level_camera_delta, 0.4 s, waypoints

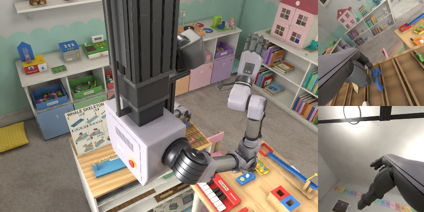R 366 479 936, 39 -4 92, 0 -100 -4, 96, tips 15 -12 123, 26 105 124, 5 106 125, -16 106 122, -40 102 103. L 223 1308 1406, 3 100 2, -72 4 -69, 1, tips 14 -35 124, 21 -58 125, 5 -43 70, -11 -40 62, -27 -38 56. Base. Camera 1388, 1 64 77, 100 -2 0

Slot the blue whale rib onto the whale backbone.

Rt500500500i500500500r500500500 L500456500500500500499t502488496i499511496m500500496r500499496l500499497 B500500500
